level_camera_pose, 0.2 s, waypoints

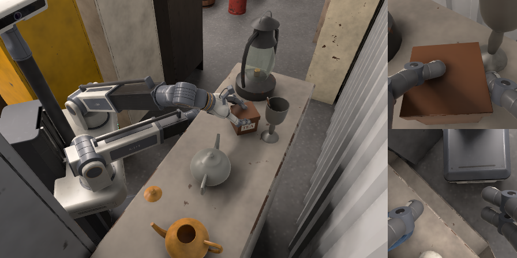R -85 1111 839, -41 88 -24, -30 12 95, 59, tips 0 -39 146, 12 37 147, -12 37 147. L 147 689 687, 80 56 22, 20 11 -97, 55, tips 0 39 145, 12 -15 142, -12 -51 146. Camera 2069, -3 74 67, 100 4 0
R479778460459588476470512595059t500500500i500500500m500500500 L537672422580556522520511403055t500500500i500500500m500500500

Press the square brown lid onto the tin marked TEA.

R479778460459588476470512595060 L537671422580556522520510403040t500473493i500501500m500536494
